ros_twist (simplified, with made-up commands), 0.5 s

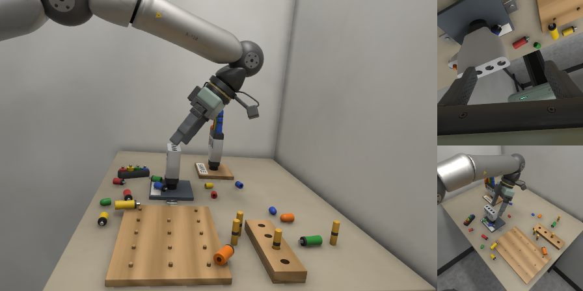R 618 41 140, -56 1 -83, -26 -95 17, 89. Base. Camera 577 -678 281, 17 96 -20, 98 -15 10

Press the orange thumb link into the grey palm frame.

twist: {linear: {x: 0.044, y: -0.149, z: -0.002}, angular: {x: -0.63, y: -0.34, z: -0.91}}
gripper: {position: 0.040}
cmd_vel: {linear: {x: 0.000, y: 0.000}, angular: {z: 0.000}}
